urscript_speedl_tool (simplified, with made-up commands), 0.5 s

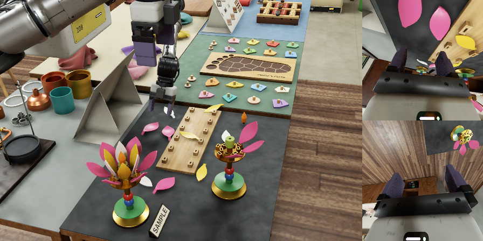R -65 325 753, 0 100 0, 31 0 95, 94. L -125 864 1384, -22 93 -31, 95 13 -29, 66. Base. Camera 975, -3 55 83, 100 5 0

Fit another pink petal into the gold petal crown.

right: speedl(in_tool([0.000, 0.000, 0.000, 0.00, 0.00, 0.00]), a=5)
right: rq_move(0)
left: speedl(in_tool([0.058, -0.093, 0.114, 0.06, -0.15, 0.68]), a=5)
left: rq_move(76)
set_base([0.000, 0.000, 0.000])
